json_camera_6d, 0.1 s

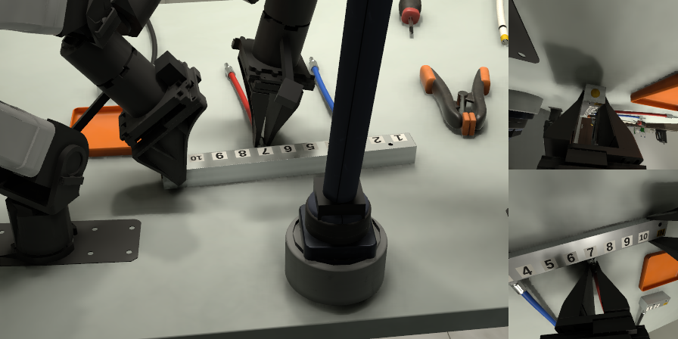R 10 -36 1018, -25 80 54, -95 -10 -29, 10. L -92 -1 978, 62 57 53, -16 -57 80, 30. Camera 578, -1 -82 -58
{"right": {"position": [0.010, -0.036, 1.018], "rotation": [0.177, 0.585, -0.792, -0.953, -0.101, -0.287], "gripper": 0.010}, "left": {"position": [-0.092, -0.001, 0.978], "rotation": [-0.767, 0.586, 0.262, -0.163, -0.573, 0.803], "gripper": 0.030}}

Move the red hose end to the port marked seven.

{"right": {"position": [0.008, -0.036, 1.018], "rotation": [0.181, 0.581, -0.793, -0.983, 0.118, -0.138], "gripper": 0.000}, "left": {"position": [-0.092, -0.001, 0.978], "rotation": [-0.767, 0.586, 0.262, -0.163, -0.573, 0.803], "gripper": 0.020}}
